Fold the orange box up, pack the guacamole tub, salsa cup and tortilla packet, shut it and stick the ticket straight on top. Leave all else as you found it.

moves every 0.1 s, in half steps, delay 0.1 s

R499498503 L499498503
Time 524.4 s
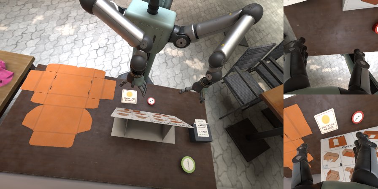C561 R514672352500600500596500473126t500425645i523574647m500574647r477574647e460585403 L613682354500600501404500526126t500576645i523426647m500426647r477426647e646577415

R499496503 L499494503
R499486503e502488499 L499486503e499488496
R497472502e501474497 L497472502e498474494
R497462502e501464497 L498460504e498462494
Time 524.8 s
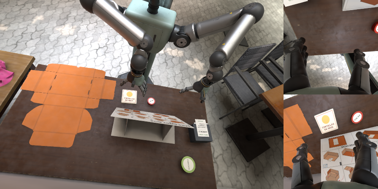C561 R514669352500600500596500473126t500425645i523574647m500574647r477574647e460582403 L613679354500600501404500526126t500576645i523426647m500426647r477426647e646574415

R498454504e502458499 L498452504e499456498
R499444503e504454502 L499444503e497454502
R499448503e506456501 L499448503e497456499
R499456503e503460498 L498456501e497458495
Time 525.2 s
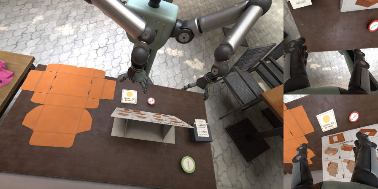C561 R514658352500600500596500473126t500425645i523574647m500574647r477574647e460572404 L613668354500600501404500526126t500576645i523426647m500426647r477426647e646564416

R499460503e503462498 L498460501e498460494
R498458501e502462499 L498458501e499460496
R497458502e502460499 L499456503e499460496
R498458504e502460499 L498456504e499460496
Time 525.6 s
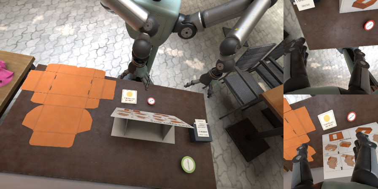C561 R514649352500600500596500473126t500425645i523574647m500574647r477574647e460563404 L613659354500600501404500526126t500576645i523426647m500426647r477426647e646555416

R498458504e502460499 L498458504e499460496
R499458503e503462498 L499458503e498460497
R499460503e503462498 L499460503e498460494
R499458503e503460498 L499458503e498458494
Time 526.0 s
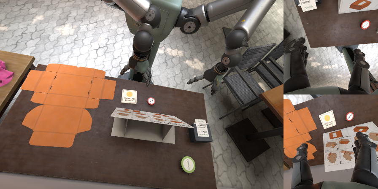C561 R515640352500600500596500473126t500425645i523574647m500574647r477574647e460554404 L614650354500600501404500526126t500576645i523426647m500426647r477426647e646546416

R498458504e502460499 L498458504e498458494
R498464504e501464497 L498462504e500462493
R498474504e500468493 L498472501e502466489
R498486501 L498486501
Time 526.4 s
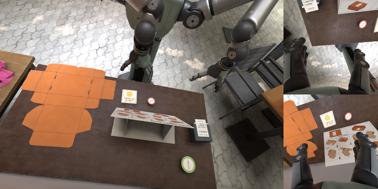C561 R514633353500600500596500473126t500425645i523574647m500574647r477574647e460545403 L613642354500600501404500526126t500576645i523426647m500426647r477426647e646537415

R498496501
hold
hold
hold
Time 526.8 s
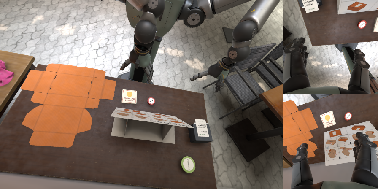C561 R514633352500600500596500473126t500425645i523574647m500574647r477574647e460545403 L613642353500600501404500526126t500576645i523426647m500426647r477426647e646537415

R462496526501500502500
R427494546502498503500e443480534
R412494556504498502500e436470549
R413494557504500502500e438478548
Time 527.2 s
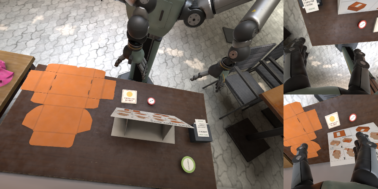C561 R502632360498600502597502474126t500425645i523574647m500574647r477574647e449541410 L613642353500600501404500526126t500576645i523426647m500426647r477426647e646537415

R418496557e435490543
R419496556501500502500
R419498556
R418498557
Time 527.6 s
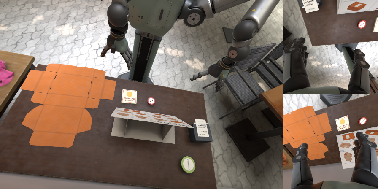C561 R484632372498600502597503474126t500425645i523574647m500574647r477574647e433540421 L614642353500600501404500526126t500576645i523426647m500426647r477426647e646537414

R419500558500500500500e432508564
R420500560499500498500e432512571
R422500559498500497500e430520575
R428502554498502497500e437524570
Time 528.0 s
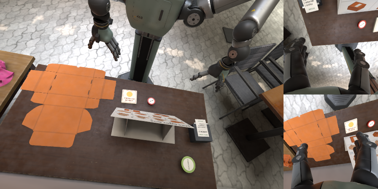C561 R467632384499600501597501474126t500425645i523574647m500574647r477574647e417543437 L613642354500600501404500526126t500576645i523426647m500426647r477426647e646537415

R456502535499502498500
hold
R501500502
hold
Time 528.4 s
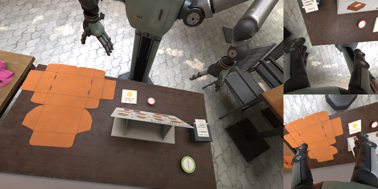C561 R461632388500600500596500473126t500425645i523574647m500574647r477574647e412546443 L613642354500600501404500526126t500576645i523426647m500426647r477426647e646537415

hold
B498495501
B496487503
B493477505
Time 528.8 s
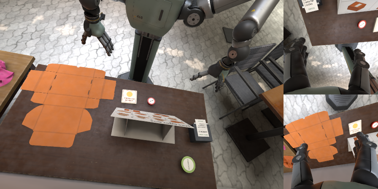C561 R461632389500600501596500474126t500425645i523574647m500574647r477574647e410546444 L613643355500600501403500526126t500576645i523426647m500426647r477426647e644537417

B490469507
B487461509
B485454510
B483447512
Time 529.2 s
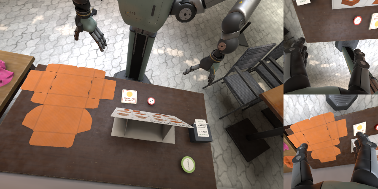C561 R447632397500600500597500476126t500425645i523574647m500574647r477574647e396546451 L600642367500600501403500523126t500576645i523426647m500426647r477426647e631537429

B481443513
B480439513
B480436514
B480435514
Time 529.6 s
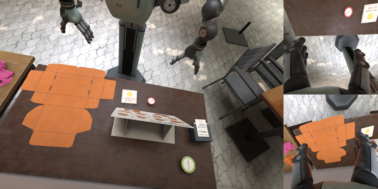C561 R427632408500600500598500480126t500425645i523574647m500574647r477574647e374546460 L581642385500600501402500519126t500576645i523426647m500426647r477426647e609537448

B480436514
B480438514
B481441514
B482445512
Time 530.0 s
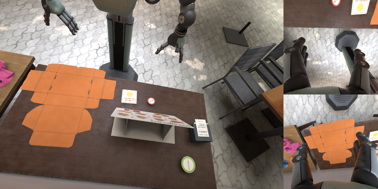C561 R405632419500600500599500484126t500425645i523574647m500574647r477574647e350546468 L560642402500600501401500515126t500576645i523426647m500426647r477426647e586537466

B484450511
B486458509
B488466508
B491474506
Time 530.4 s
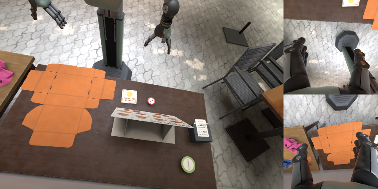C561 R389633427500600500599500487126t500425645i523574647m500574647r477574647e333546473 L544642414501600501401500512126t500576645i523426647m500426647r477426647e569537479

B495482504
B497491502
hold
hold
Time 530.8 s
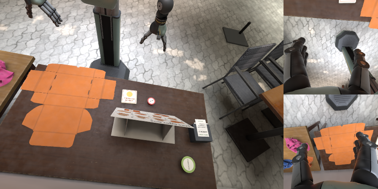C561 R385633428500600500599500488126t500425645i523574647m500574647r477574647e329546475 L541642417500600501401500511126t500576645i523426647m500426647r477426647e564537482

hold
R499498503
hold
hold
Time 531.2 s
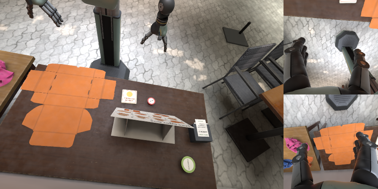C561 R386632428500600500599500488126t500425645i523574647m500574647r477574647e329545475 L542642417500600501401500511126t500576645i523426647m500426647r477426647e565537482

hold
hold
R490526478503500501500 L506496515501478523500
R478556454 L512492528505456545500
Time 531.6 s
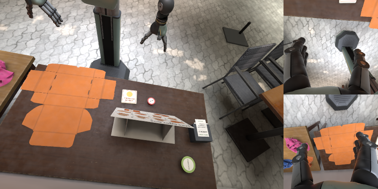C561 R385635426500600501599500488126t500425645i523574647m500574647r477574647e330546473 L542642418493600501400493505126t500576645i523426647m500426647r477426647e568540485

R475566447503498501500 L515494529507448553500
R474564445503498501500 L511496526509448552500
R471566444501498502500e515526455 L504498524512450553500
R470568446501498502500e517526457 L500500522514452551500e530562557
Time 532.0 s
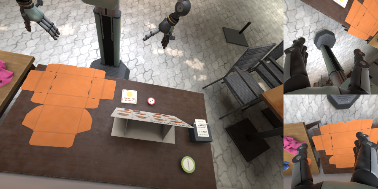C561 R380649413499600504599501489126t500425645i523574647m500574647r477574647e332553463 L543641423454589497417456466126t500576645i523426647m500426647r477426647e581557502

R470568446e512534458 L499506520517454549500
R468568447497498499500e500554458 L497508517517456549500
R469570448e500558461 L495514513519456548500
R469570448497498499500e501560463 L490518510520458547500
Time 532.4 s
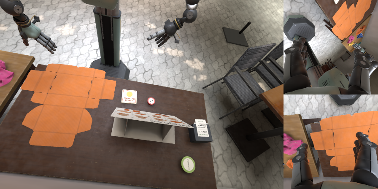C561 R373665401500600504600501491126t500425645i523574647m500574647r477574647e333563453 L542643426428568486455438435126t500576645i523426647m500426647r477426647e585569514

R466572448496496501500e501562466 L483522504523460547500
R466572448494496499500e500564471 L477524499525462543500
R468572449494496499500e500564476 L471528493527464540500
R468568454493496500500e501560480 L465532488529466538500
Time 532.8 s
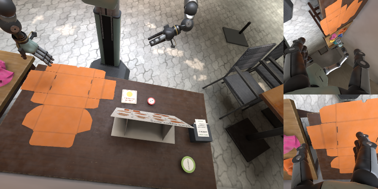C561 R366681389500600502600500493126t500425645i523574647m500574647r477574647e333577446 L537648425415545473497445417126t500576645i523426647m500426647r477426647e587582520

R478542471e501540487 L460534481531468537500
L455534477533470533500
L451536471535472529500
L446538467537474525500
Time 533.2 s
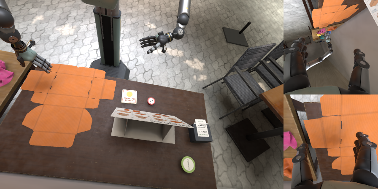C561 R364687385500600500600500494126t500425645i523574647m500574647r477574647e333582445 L528656419412530463529470409126t500576645i523426647m500426647r477426647e589592518

L441538463541476520500
L438536460543480517500
R498500501 L436534457544482511500
L433534456545484508500
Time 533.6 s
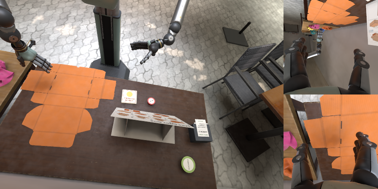C561 R364687385500600500600500494126t500425645i523574647m500574647r477574647e333582445 L514664410414532459545505411126t500576645i523426647m500426647r477426647e592598505

L432532457546484503500
L432530457547486497500
L433528459546486493500
L433526459546486490500
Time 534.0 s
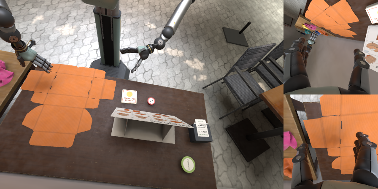C561 R364687385500600500600500494126t500425645i523574647m500574647r477574647e333582445 L500672400419546464554534423126t500576645i523426647m500426647r477426647e591601486

L432524462546488485500
L432520462542488480500
L433518463542486476500e456494377
L434518468541486472500
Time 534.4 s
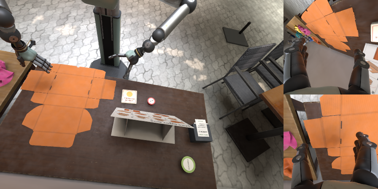C561 R364687385500600500600500494126t500425645i523574647m500574647r477574647e333582445 L486678391430566475566549443126t500576645i523426647m500426647r477426647e585602462

L435516469539484468500
L436514474537482465500
L438514477533480460500
L438512480528480459500
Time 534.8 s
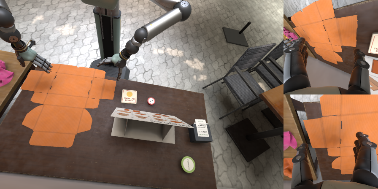C561 R364687385500600500600500494126t500425645i523574647m500574647r477574647e333582445 L473682385452587489584542466126t500576645i523426647m500426647r477426647e566598435

L437512483524478454500
L439512486520476452500
L439514489515474451500e321468424
L444514493511474453500e319478445
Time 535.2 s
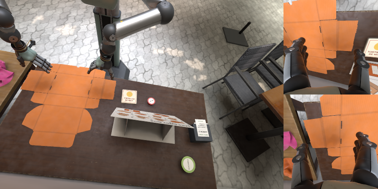C561 R364687385500600500600500494126t500425645i523574647m500574647r477574647e333582445 L460686381487599498598513487126t500576645i523426647m500426647r477426647e532591415

L464506498507482471500
hold
L505500504499500498500
hold
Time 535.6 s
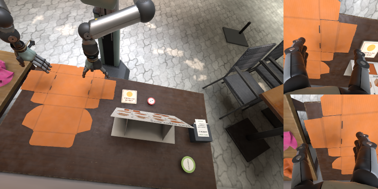C561 R363687385500600500600500494126t500425645i523574647m500574647r477574647e333582445 L456687380500600500600500495126t500576645i523426647m500426647r477426647e518590411

hold
hold
hold
L499498503
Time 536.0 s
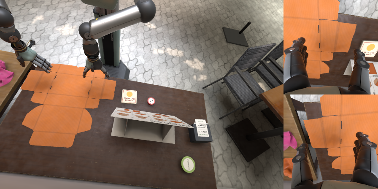C561 R363687385500600500600500494126t500425645i523574647m500574647r477574647e333582445 L456687380500600500600500495126t500576645i523426647m500426647r477426647e518590411

R502496503 L501498504
hold
hold
hold
R494540492 L510544493e486510497
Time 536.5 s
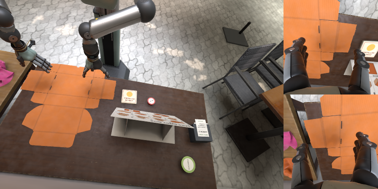C561 R363687385500600500600500494126t500425645i523574647m500574647r477574647e333582446 L456687380500600500600500495126t500576645i523426647m500426647r477426647e518590411

R489584481500498500500 L519588485e482532495
R487602477e520576472 L521606478
R488596479 L522602480e491570497
R493582490 L515586490
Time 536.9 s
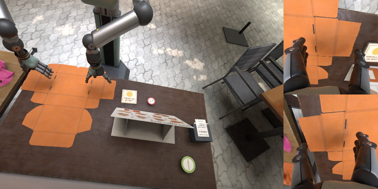C561 R361704381500600501600500495126t500425645i523574647m500574647r477574647e337596440 L459705377501600501600499494126t500576645i523426647m500426647r477426647e515600411

R500558500 L507562500
R501536504 L502536503498498501500
R501522504 L501522504
R501510502 L499510503
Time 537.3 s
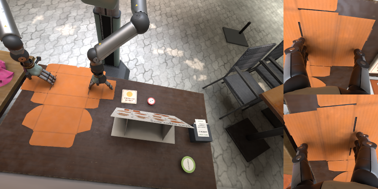C561 R360716380500600500600500495126t500425645i523574647m500574647r477574647e339602439 L461717376500600500600500495126t500576645i523426647m500426647r477426647e513607411

R501502502
hold
hold
R506502508 L505502507
R511502519500502500500 L510502515500502500500
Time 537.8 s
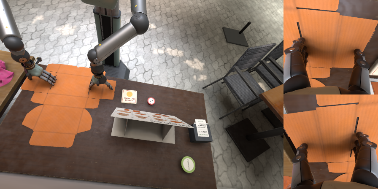C561 R360717380500600500600500495126t500425645i523574647m500574647r477574647e339602439 L461718376500600500600500495126t500576645i523426647m500426647r477426647e514607411

R517504535 L519502524500504500500
R524504549501504502500 L525504533
R529502556501504502500 L530504540500504500500
R530504557501504502500 L532504543
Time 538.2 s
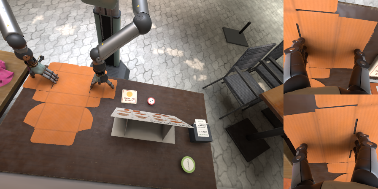C561 R364717387500600500600500493126t500424645i523574646m500574646r477574646e334602442 L464718381500600500600500493126t500576645i523425646m500425646r477426646e520607412

R530504557501504502500 L532504543501504502500
R531504559 L530504543503504501500t500499500
R527506554501502502500 L527506540502504499500t500499501i500502501
R520506542501502502500 L522506531
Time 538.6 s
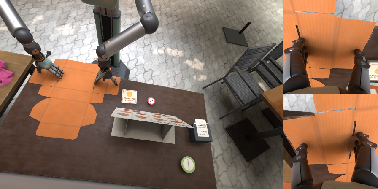C561 R370717399500600499599500490126t500424645i523575646m500574646r477574646e330602446 L470718389500600500599500490126t500576645i523425646m500425646r477426646e528606413

R513504530 L516504520
Rt500501501 L511506512t500498500
R503504508501500502500i500499501
R501504504t500502501m500499501r500499501 Lm500501500
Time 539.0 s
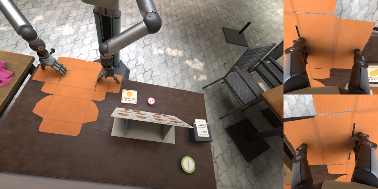C561 R373717403500600499599499489126t500423645i523575646m500575646r477575646e329603447 L472718392500600500599500489126t500576645i523425646m500425646r477425646e530606414

Ri500498501 Lm500502501
L505504507
R501506509m500498500 L505504507500500500500i500503501r500502501
R502504511t500502500i500498500r500498500 L505506507t500498501
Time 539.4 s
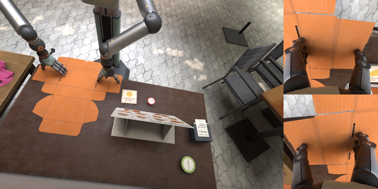C561 R373717403501600499599499489126t500424645i523574647m500574647r477574647e329603447 L472718392500600500599500489126t500576644i523425646m500425646r477425646e530606414

R502504513501502502500 L506506508
R502504513 L505506511m500502501
R501504512 L504504509502502499500t500498502m500503501
R501504509t500502501
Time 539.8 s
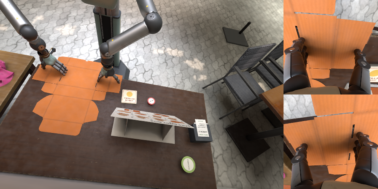C561 R373717404501600499599499488126t500424644i523574646m500574646r477574646e328603447 L472718393500600500599500488126t500576645i523426647m500426647r477426647e531606414

Rm500499501 L505506507
Ri500499501
Lr500501500
hold
R501492512502502499500t500504500i500495500m500496500r500496500 L505496504t500496500i500504500m500504500r500503500
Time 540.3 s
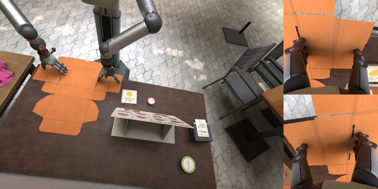C561 R373717404501600499599499488126t500425645i523574647m500574647r477574646e328603447 L472718393500600500599500488126t500575646i523426647m500426647r477426647e530606414

R502468520499504496500t500508500i500492500m500493500r500492500 L504478499t500493500i500507500m500507500r500507500
R510450525493508490500t500510500i500490500m500491500r500491500 L503462493501498504500t500491499i500509500m500509500r500509500
R518446529489514481500t500510500i500491500m500491500r500490500 L500452490498498511500t500491499i500509500m500509500r500510500
R527456532487518475500t500509500i500490500m500490500r500490500 L505458487498496518500t500492499i500510500m500510500r500510500
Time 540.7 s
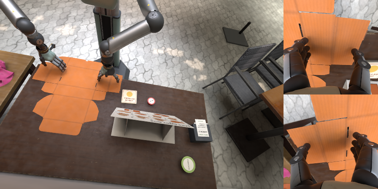C561 R375708409509599495598490481110t500435645i523563647m500563647r477563647e320600456 L473711392497600500599503488111t500566646i523437647m500437647r477437647e535603415

R540468530485520471500t500507500i500490500m500490500r500489500 L509464477499494523500t500493499i500510499m500510499r500510499
R549480529487520470500t500506500i500489500m500490500r500489500 L510470469500494524500t500493500i500511500m500510500r500511500
R553486527488520472500t500506500i500496500m500490500r500495500 L510476462499494527500t500493500i500511500m500510500r500511500
R554490526485520471500t500507500i500496500m500496500r500495500 L512480460498494528500t500493500i500505500m500505500r500505500
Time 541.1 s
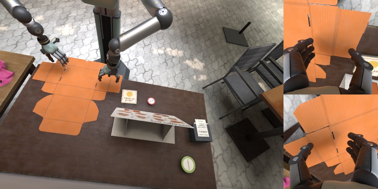C561 R385703415528594482589468469090t500443646i523551647m500551647r477551647e312603469 L474705385479598499597521493091t500558645i523450647m500449647r477450647e546602421

R554490526485520471500t500508500i500496500m500497500 L513482462497492527500t500492500i500505500m500504500r500504500
R554490529485520471500t500506500i500495500m500496500r500494500 L513484462498492526500t500491500m500503500
R555490527485520471500t500498500i500500499m500500499r500499500e487524538 L510486462499494527500i500506500m500506500r500506500
R555492527485520471500t500499500i500499500m500499500e489524534 L510486459498494528500t500502500i500501500m500501500r500501500e524510517
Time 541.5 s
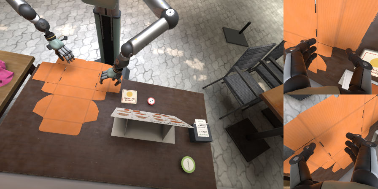C561 R397701420542584467575447461081t500449646i523548647m500547647r477547647e307608479 L475701376460591496592540498077t500549645i523455647m500454647r477454647e555604426

R555492527485520471500t500501499r500501500 L513486459498494528500t500500499
R556492529485520471500t500511499i500494500m500494500r500495500 L512484460498494526500i500499500m500500499r500499500
R556492529484520470500t500502499i500499500m500500499r500501500 L513488462498492526500t500489500i500505500m500506500r500505500
R555492527484520470500t500501500i500501500m500501500r500501500 L510486462497492527500t500497500i500499500m500499500r500499500
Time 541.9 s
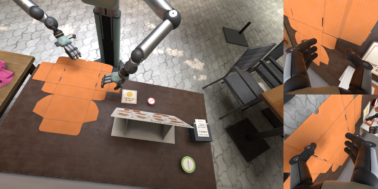C561 R410699425553569451555428457074t500453645i523545647m500545647r477545647e306615485 L477698367443582492582558502074t500548645i523456647m500456646r477456647e559607429

R555492527485520471500t500498500 L513488462498494528500m500498500r500499500
R543508524488516479500t500502500i500499500m500499500r500498500 L509488460499494527500t500502500
R519540514493508490500t500504500i500497500m500497500e520548486 L506492459498494526500
R502554506t500501500i500499500m500499500r500499500 L500496458497494527500
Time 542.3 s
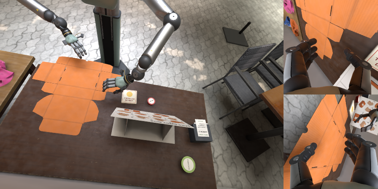C561 R418701429556557440539418458075t500453645i523546647m500546647r477546647e310627485 L479696358428568488568573504074t500546645i523455647m500454646r477455647e560612431

R498548504t500503500i500497500m500497500r500497500 L496502459497492527500
R496540505t500503500i500495500m500495500r500495500 L490508461498492526500
R497534507 L485516467499492527500
R499528506t500505500i500495500m500495500r500495500 L479522473498492528500
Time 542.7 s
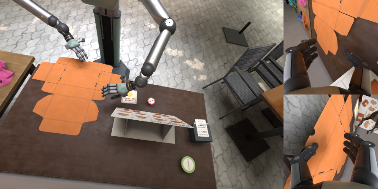C561 R418711430556557439538418458066t500458645i523541647m500542647r477542647e312632484 L477698349417553484552585507075t500547645i523454647m500454646r477455647e555622429

R499526506t500504500i500495500m500495500r500495500 L477526477497494527500
R496524505t500505500i500495500m500495500r500495500 L476528480498494526500
R498522504t500504500i500495500m500495500r500495500 L475530481498492526500
R498516504t500503500i500498500m500498500r500498500 L479524488498492521500
